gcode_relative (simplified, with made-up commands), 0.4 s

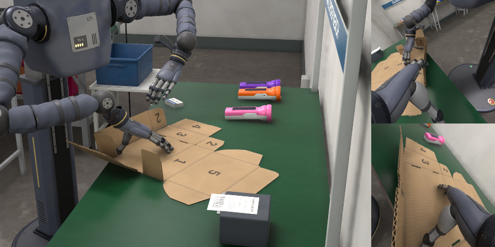R 400 -57 759, 1 1 -100, 57 82 1, 96, tips 15 -37 106, 23 133 108, 4 147 109, -14 131 110, -37 122 87. L 250 213 849, -27 -8 -96, -27 96 -1, 96, tips 15 37 106, 21 -129 107, 4 -130 108, -12 -131 105, -31 -125 83. Base. Camera 1456 -1183 1478, -57 73 -37, 79 61 -1

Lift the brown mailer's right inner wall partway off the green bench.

T1 G91 G1 X5.1 Y1.3 Z-14.7 A-0.3 B0.4 C2.0 S96.0
T1 M100 (index) 1.2 -3.8 3.0
T1 M100 (middle) -0.3 0.5 -0.5
T1 M100 (ring) -2.2 -1.1 0.6
T2 G91 G1 X2.6 Y4.2 Z1.8 A0.0 B0.0 C-0.5 S96.0
M100 (base) -0.1 0.0 0.0
